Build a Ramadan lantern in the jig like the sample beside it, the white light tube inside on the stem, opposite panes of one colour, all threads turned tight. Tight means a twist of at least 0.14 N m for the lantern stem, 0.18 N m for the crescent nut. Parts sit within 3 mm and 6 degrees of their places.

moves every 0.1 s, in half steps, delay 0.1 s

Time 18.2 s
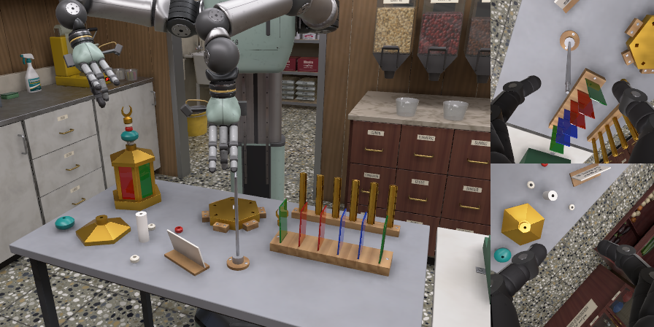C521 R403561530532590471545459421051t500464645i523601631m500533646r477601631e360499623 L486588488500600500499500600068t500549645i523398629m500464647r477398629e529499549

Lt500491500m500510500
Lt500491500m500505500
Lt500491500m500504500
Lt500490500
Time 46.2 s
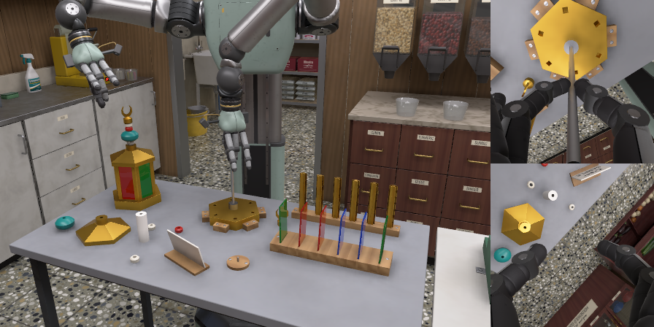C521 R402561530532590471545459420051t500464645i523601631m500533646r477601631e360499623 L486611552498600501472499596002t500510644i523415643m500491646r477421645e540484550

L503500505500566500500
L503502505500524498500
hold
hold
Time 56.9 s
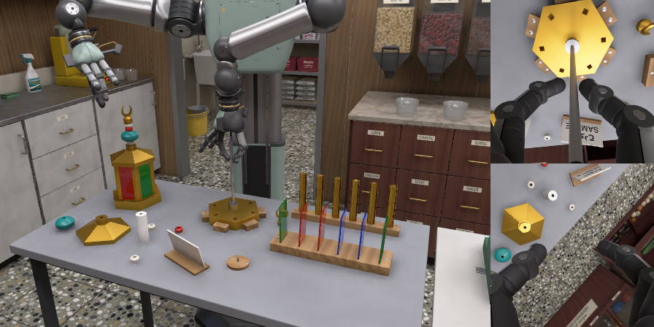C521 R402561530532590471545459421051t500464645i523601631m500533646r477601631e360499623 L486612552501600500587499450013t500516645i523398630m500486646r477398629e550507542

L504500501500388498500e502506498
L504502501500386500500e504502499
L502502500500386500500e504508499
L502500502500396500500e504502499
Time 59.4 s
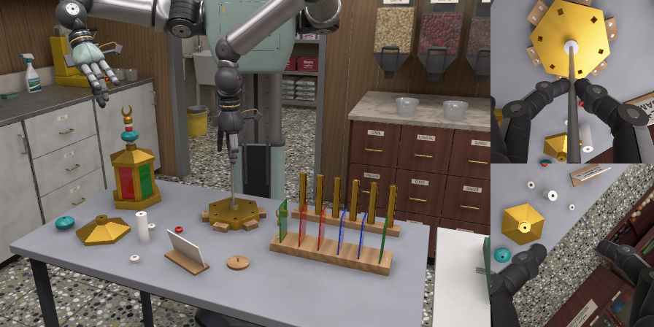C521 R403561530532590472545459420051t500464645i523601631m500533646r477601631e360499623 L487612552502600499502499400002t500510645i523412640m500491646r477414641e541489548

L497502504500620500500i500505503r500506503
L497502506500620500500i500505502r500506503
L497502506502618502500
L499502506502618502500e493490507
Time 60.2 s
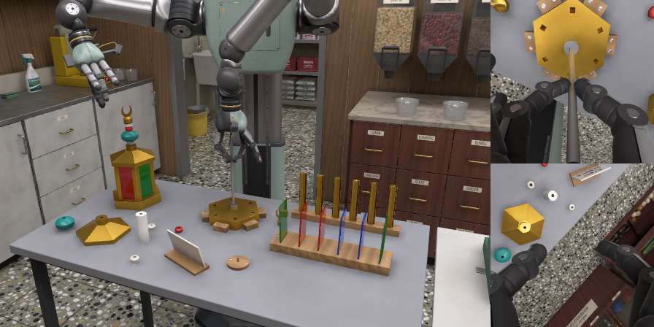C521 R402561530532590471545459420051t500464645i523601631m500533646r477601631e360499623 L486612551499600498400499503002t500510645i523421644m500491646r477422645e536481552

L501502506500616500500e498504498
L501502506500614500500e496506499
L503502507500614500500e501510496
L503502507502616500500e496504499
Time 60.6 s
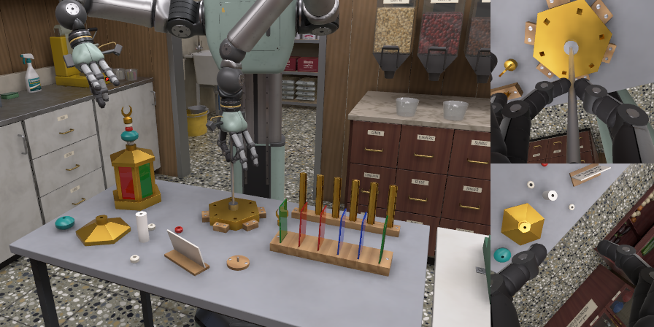C521 R402561530532590472545459420051t500464645i523601631m500533646r477601631e360499623 L486612551498600500435499576001t500510645i523422645m500491646r477422645e537481552

L503502507500618498500
L503502505500588498500
L505502505500542498500
hold
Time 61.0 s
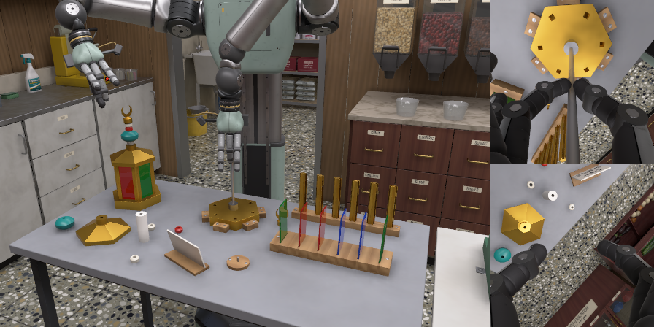C521 R402561530532590471545459420051t500464645i523601631m500533646r477601631e360499623 L485612552499600501507499600000t500509645i523422645m500492646r477422645e534479554

hold
L504498501500500500500
hold
hold
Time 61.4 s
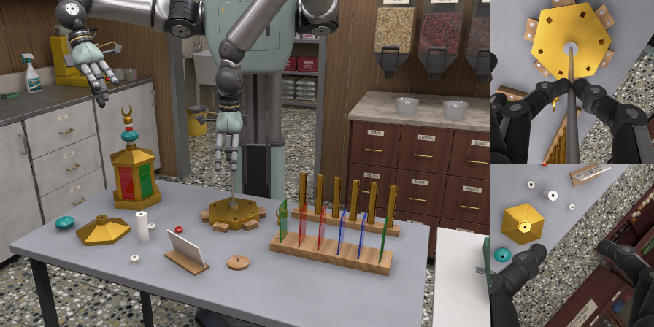C521 R402561530532590471545459420051t500464645i523601631m500533646r477601631e360499623 L485612552498600501512499599000t500509645i523422645m500492646r477422645e534479554

hold
hold
L502498502500500500500
hold
hold
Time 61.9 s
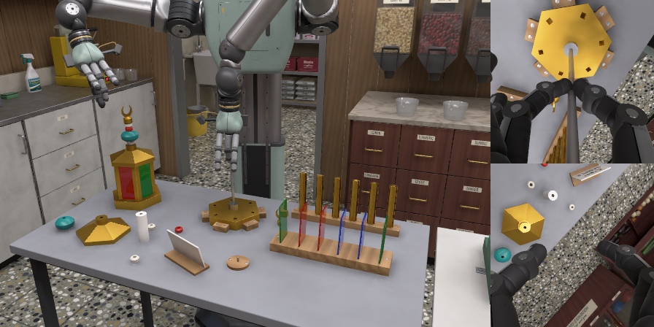C521 R402561530532590471545459421051t500464645i523601631m500533646r477601631e360499623 L485612552498600501511499599000t500509645i523422645m500493646r477422645e534479554

hold
L508500503500486498500t500489494m500516492e508516491
L510502502501468496500t500497499m500504499e519528481
L512502502501446496500t500501500m500499500e522530479
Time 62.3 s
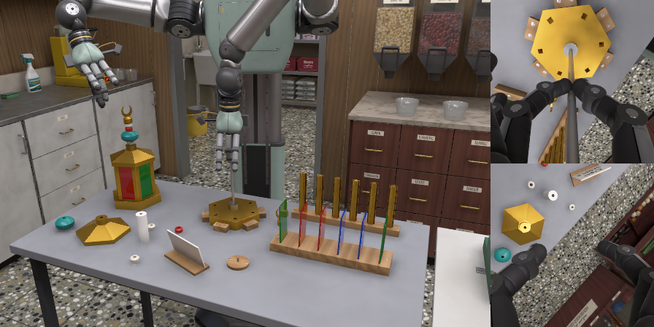C521 R402561530532590471545459420051t500464645i523601631m500533646r477601631e360499623 L485612552498600501504499600000t500509645i523422645m500492646r477422645e535480553

L510502504500428498500
L508504503500420498500t500501499m500500499
L507502505500424500500m500501499
L505502505500454500500t500503499m500498499
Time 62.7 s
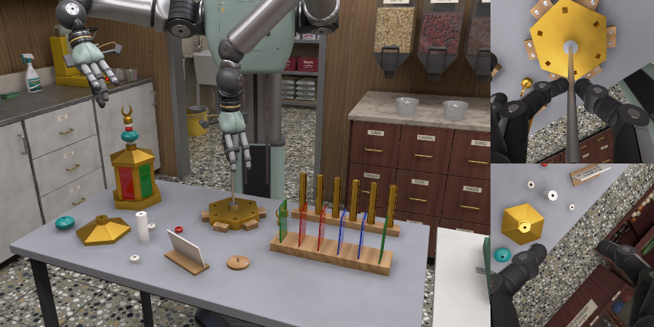C521 R403561529532590471545459420051t500464645i523601631m500533646r477601631e360499623 L486612552498600501448499585005t500512645i523422645m500489647r477422645e541486548

L503502505500484500500t500504500m500498499
hold
Lt500502500
Lt500499500i500476485m500500501r500475484
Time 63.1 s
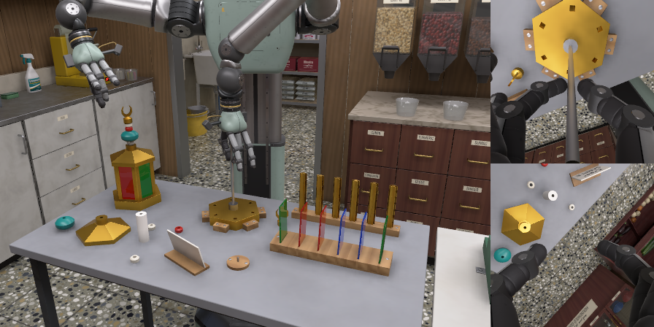C521 R402561530532590471545459421051t500464645i523601631m500533646r477601631e360499623 L486612552499600501442499582010t500515645i523422645m500487646r477422645e542487548

Lt500496500m500503501
L504502503500504500500i500481487
L504502503498508500500t500496500m500505500
L502502502498512502500t500496500m500499500
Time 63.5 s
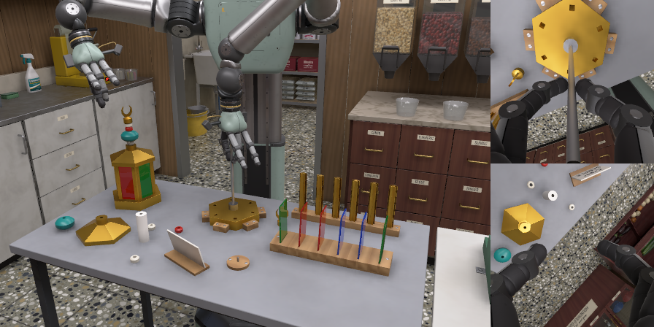C521 R403561530532590471545459420051t500464645i523601631m500533646r477601631e360499623 L486612552499600501444499583006t500512645i523399630m500488647r477399630e542487548

L502502502500528502500t500497499m500506498
L504504503500548502500t500491496i500503502m500516493r500504503
L504502503500560500500t500485492i500506505m500525486r500506505
L502502502500566500500t500484491i500506505m500526485r500506505
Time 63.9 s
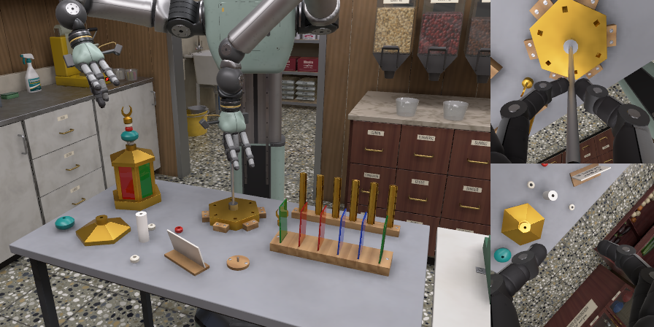C521 R402561530532590471545459421051t500464645i523601631m500533646r477601631e360499623 L486612552499600501467499594003t500511645i523400631m500490646r477400631e541486549

L502502502500568502500t500483492i500506505m500526486r500506505
L504502503500564502500i500506505r500506505e480484513
L504502503500540500500i500507505r500507505
Li500506504r500507504
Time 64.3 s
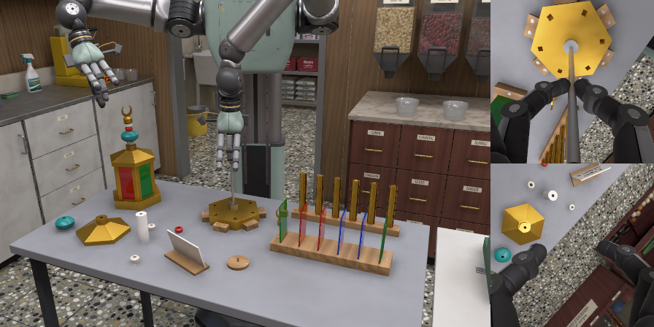C521 R402561530532590471545459421051t500464645i523601631m500533646r477601631e360499623 L486612552499600501512499599002t500510644i523406637m500491646r477407637e537482551

hold
Li500504502r500505503
L504498503i500504502r500507504
Li500505503
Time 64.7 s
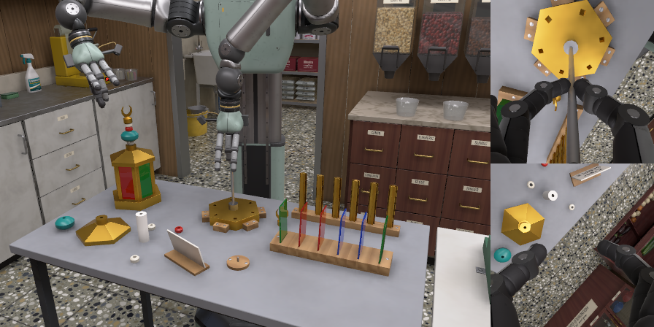C521 R402561530532590471545459420051t500464645i523601631m500533646r477601631e360499623 L486612552499600501515499599001t500510644i523413641m500491646r477414641e536481552

Li500505503r500504502
hold
Lt500486493i500502501m500522489r500501500
L504500501500488500500t500494497i500499499m500510496
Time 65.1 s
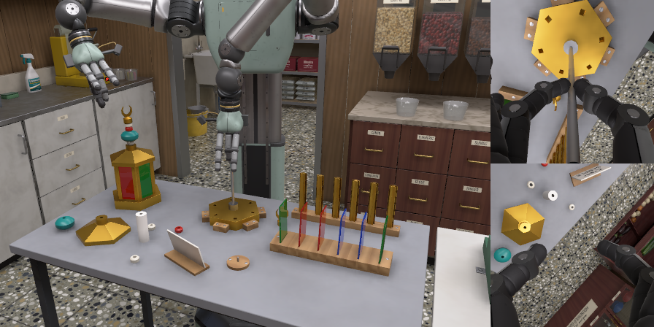C521 R402561530532590471545459420051t500464645i523601631m500533646r477601631e360499623 L486612552499600501514499599002t500510644i523418644m500491646r477420644e536481552

L504502501500470500500t500501500i500498499m500501500r500499500
L504502501500438500500m500499500
L504502503500406500500
L504502503500388500500t500500499m500499499
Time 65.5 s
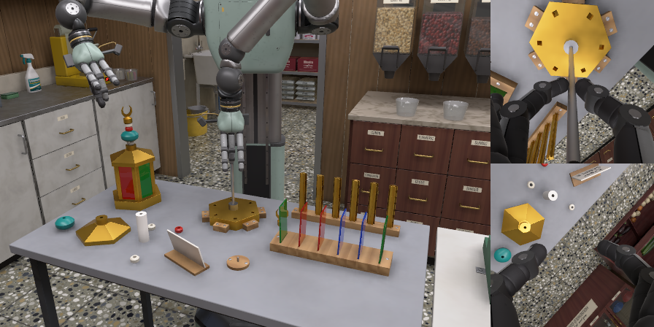C521 R402561530532590471545459421051t500464645i523601631m500533646r477601631e360499623 L486612552498600501481499598005t500512645i523416643m500489647r477418644e538483551

L504502503500380500500t500502499m500498499
L504500503500380500500t500507500i500496497m500495500r500495497e519532485
L501500504500380500500t500512500i500489493m500491500r500490494
L501500504500382500500t500513500i500488492m500489500r500489493
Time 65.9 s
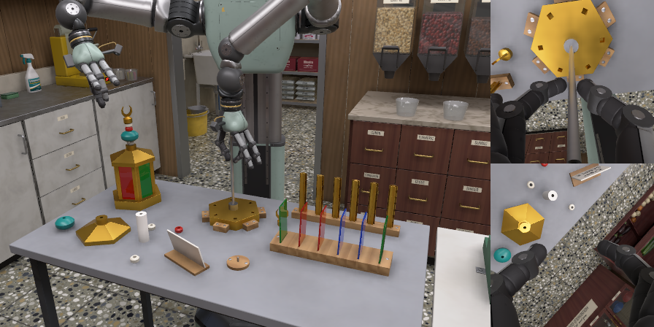C521 R403561529532590471545459420051t500464645i523601631m500533646r477601631e360499623 L486612552499600500412499548013t500516644i523414642m500485646r477416643e544489547

L501500504500380500500t500512500i500488491m500488500r500489492
L502500502498380500500t500510500i500491493m500490500r500490492e508532491
L502500502500384500500r500491492
L502500502508408503500i500496497r500493495
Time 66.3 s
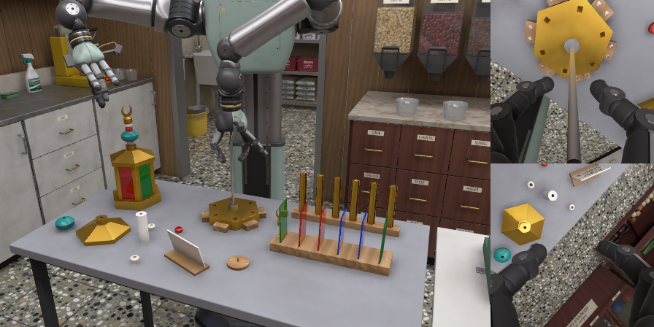C521 R403561530532590471545459420051t500464645i523601631m500533646r477601631e360499623 L486612552500600499411499453040t500530645i523399631m500472646r477402632e548498544

L502500500515440509500
L505502497524454516500
L507502495531450521500i500499499
L509504495532446528500
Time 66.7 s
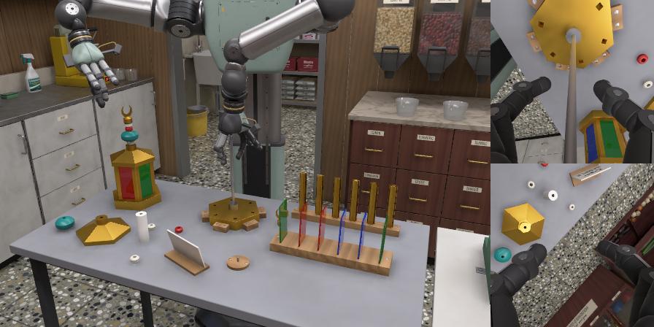C521 R402561530532590471545459421051t500464645i523601631m500533646r477601631e360499623 L486612552487598513438503421043t500531645i523399630m500471646r477398629e562506542

L508504499527446531500e611556504
L508504501525444535500i500498498e615556515
L506504501521448534500
L506528503513464522500
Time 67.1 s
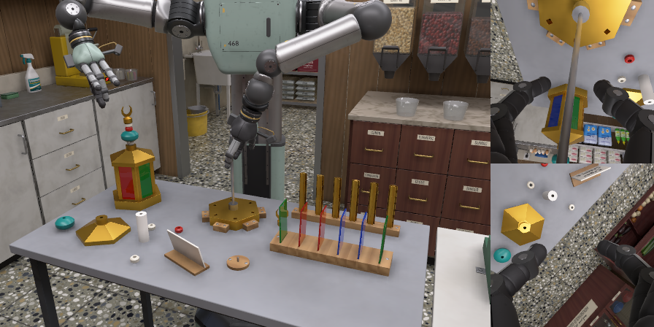C521 R403561529532590472545459420051t500464645i523601631m500533646r477601631e360499623 L487613551461590520469508405043t500531645i523399631m500471646r477398629e580515543

L506562503505486509500
L502580500
L500584500
L502586500
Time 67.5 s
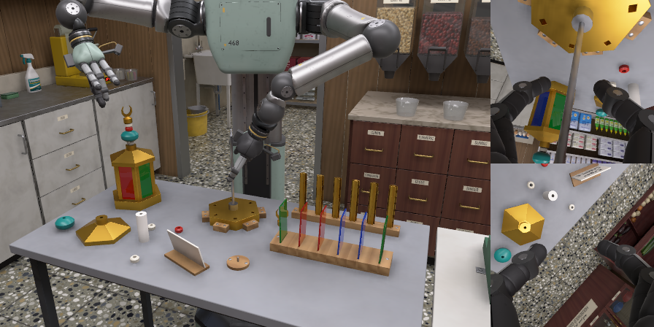C521 R402561530532590471545459420051t500464645i523601631m500533646r477601631e360499623 L487626551453586519479510403043t500531645i523399631m500471646r477398629e588527546

L504582503
L504568503500500502500
L504550503e483526503
L502526502
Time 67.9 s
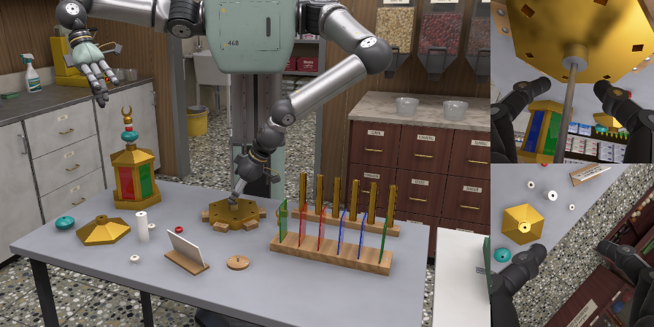C521 R403561530532590471545459420051t500464645i523601631m500533646r477601631e360499623 L487643551453586519479510403043t500531645i523399631m500471646r477398629e584538547

hold
hold
hold
L504498501
hold
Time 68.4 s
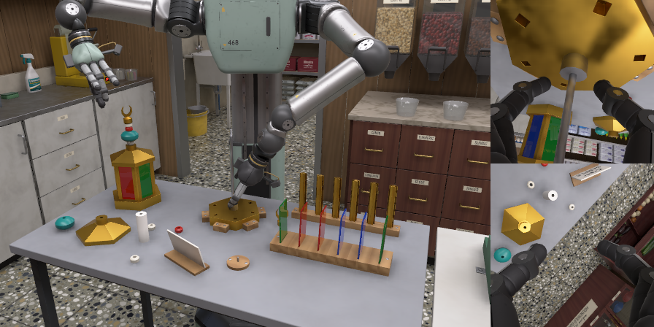C521 R402561530532590471545459420051t500464645i523601631m500533646r477601631e360499623 L487645552453586519479510403043t500531645i523399631m500471646r477398629e583539548

Li500498498
L502506502
L502514502t500495499i500499499m500508499r500501501
L504518503t500500501i500498498m500500501r500500499
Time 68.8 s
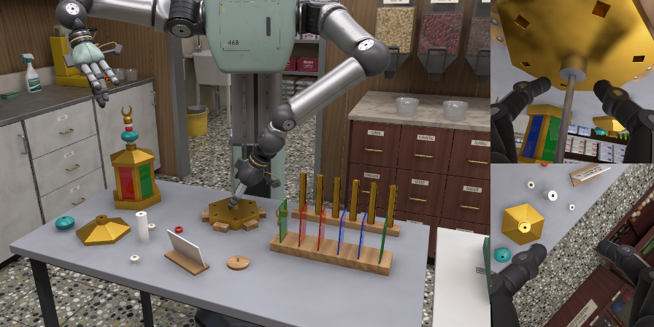C521 R403561530532590471545459421051t500464645i523601631m500533646r477601631e360499623 L487646551453586519479510403043t500531645i523399631m500471646r477398629e583540548

L504518503t500497501m500502501
L501512504t500492499i500499499m500511498r500502501
Lt500499500i500497497m500501500r500499499
Lt500501500i500496496r500499500
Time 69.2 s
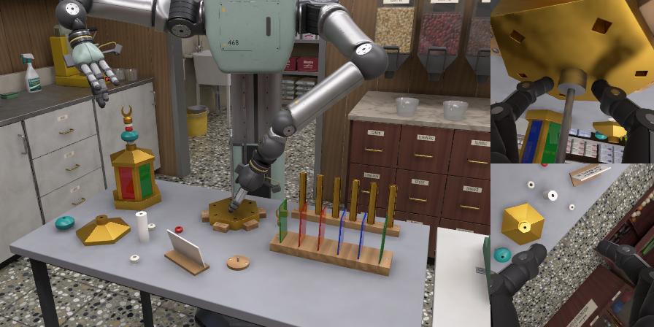C521 R402561530532590471545459420051t500464645i523601631m500533646r477601631e360499623 L488650552453586519479510403035t500528645i523400632m500476646r477399630e582542548

Lt500502501i500496496m500495501r500499500
Lt500499500i500497497m500501500r500499500
Lt500495500m500505500
L504498501500502500500
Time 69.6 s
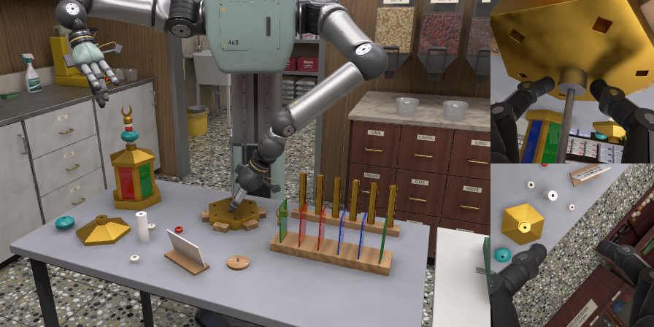C521 R402561530532590471545459421051t500464645i523601631m500533646r477601631e360499623 L487650552453586519479510403035t500527645i523400632m500475647r477397629e582542548

Lt500495500m500505500
L502498502500502500500t500495500m500501500r500499499
Lt500499500
L502500502500502500500t500493498i500498498m500513496r500500499
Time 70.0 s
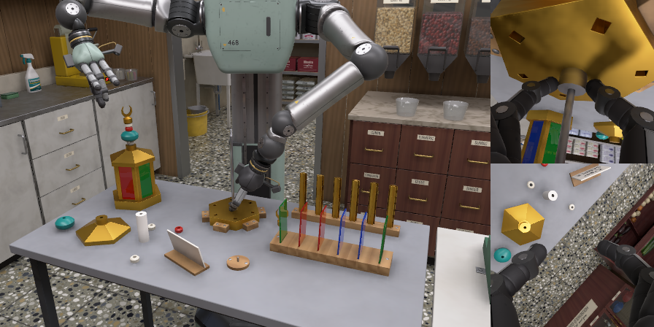C521 R402561530532590471545459420051t500464645i523601631m500533646r477601631e360499623 L488649552453586520478510403027t500523645i523401632m500478647r477399630e582542548

L502500502500504500500t500485494i500501500m500526489r500503502
Lt500477490i500503503m500535482r500505504
L502498500498502502500i500505504m500533483r500506504
L502496500500504502500i500504503m500534483r500504503
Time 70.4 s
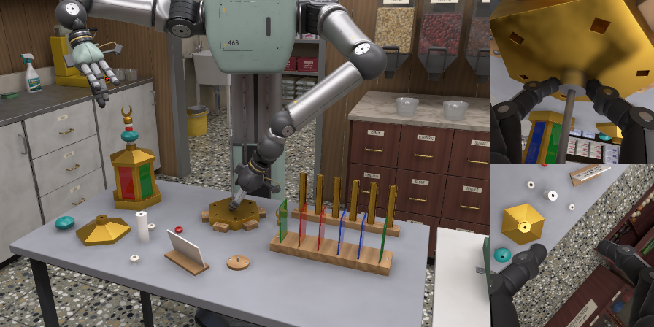C521 R402561530532590471545459420051t500464645i523601631m500533646r477601631e360499623 L488650552454586521476510404023t500521644i523404635m500481646r477405635e581542548

L502496500500506500500i500505503r500503502
L502496500500508500500i500504503
L502496500500510500500i500503502
L502496500500514500500i500504503r500498499
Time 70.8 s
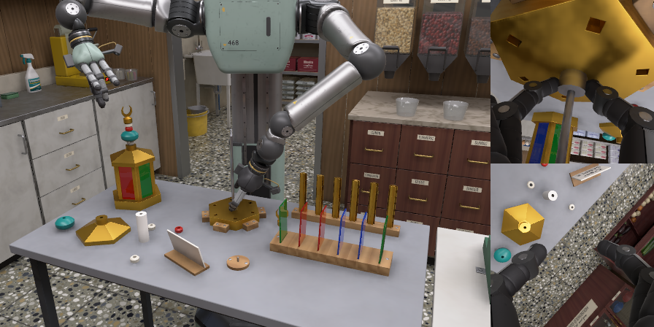C521 R402561530532590471545459420051t500464645i523601631m500533646r477601631e360499623 L488650552454586522472510405022t500520644i523410639m500481646r477413641e580541547

L502494502500516500500i500502501m500534482
L502494500502518500500
L502494500502516500500t500481493m500531485
L502494502500510500500t500480492i500497498m500533483
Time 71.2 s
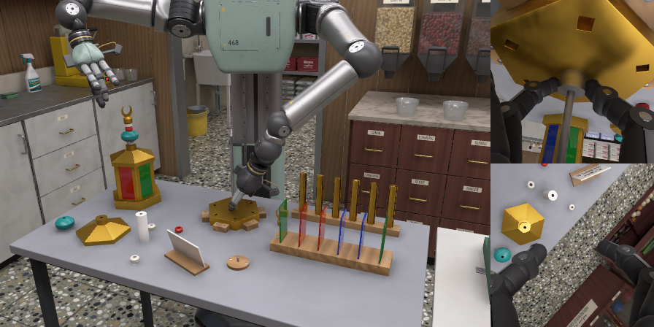C521 R402561529532590472545459420051t500464645i523601631m500533646r477601631e360499623 L488650551458586528460510409022t500520644i523415643m500480647r477411640e576540546

L502494502500508500500t500485494m500527487r500501500
L502494502500508500500
L502496502500508500500t500483493m500530485r500501501
L502496502500508500500t500480492m500533483r500504502
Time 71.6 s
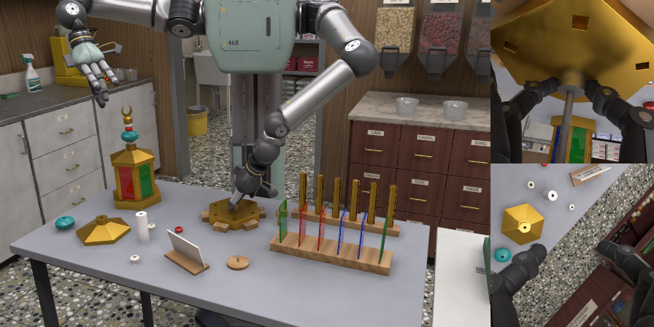C521 R403561529532590471545459420051t500464645i523601631m500533646r477601631e360499623 L488650551459586530455510411022t500520644i523415643m500480647r477413641e574539546

L502494502500510500500m500535482
L502494502502510500500r500502501
L502494502502508500500r500503501
L500494502500508500500
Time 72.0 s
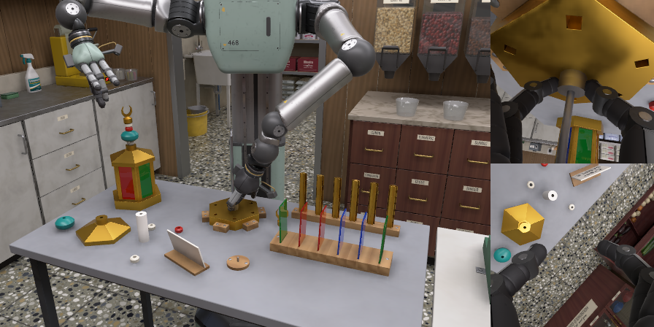C521 R402561529532590472545459420051t500464645i523601631m500533646r477601631e360499623 L488650551461586533449510414022t500520644i523415642m500481647r477416642e572538545

L500494502500510500500
L500494502500510500500r500504502
L500494502500514500500
L500494502502520500500
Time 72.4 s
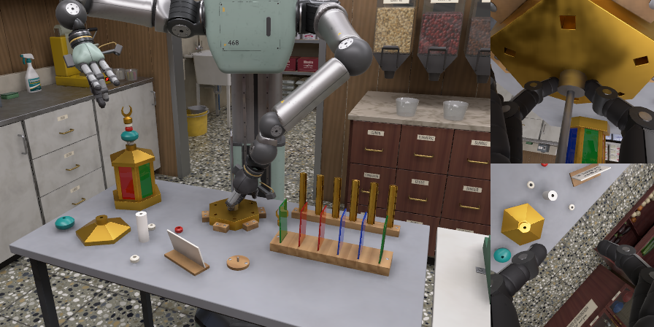C521 R403561529532590472545459420051t500464645i523601631m500533646r477601631e360499623 L488650551463586534445510417021t500520644i523415642m500481647r477419644e570538545

L500494502502518500500
L499494504500512500500
L499494504500510500500
L501494504500510500500
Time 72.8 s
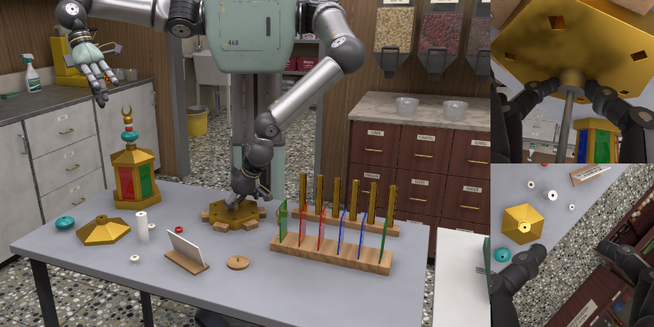C521 R402561529532590472545459420051t500464645i523601631m500533646r477601631e360499623 L487650551467586539436510424021t500520644i523414642m500481647r477422645e565537544

L502498502500500500500
hold
hold
hold
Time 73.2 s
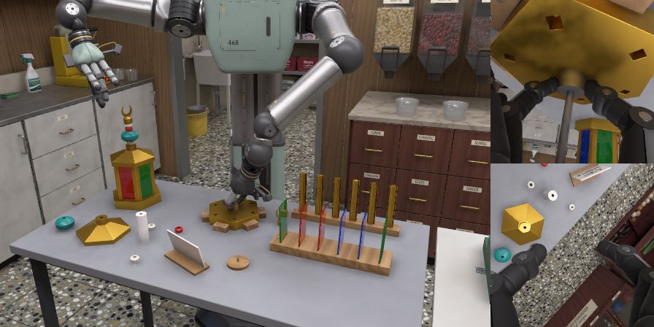C521 R402561530532590471545459421051t500464645i523601631m500533646r477601631e360499623 L487650551468586539435510424021t500520644i523414642m500481647r477422645e565536544

hold
L502498502500506500500
L502498502500512500500
L502496502500514500500
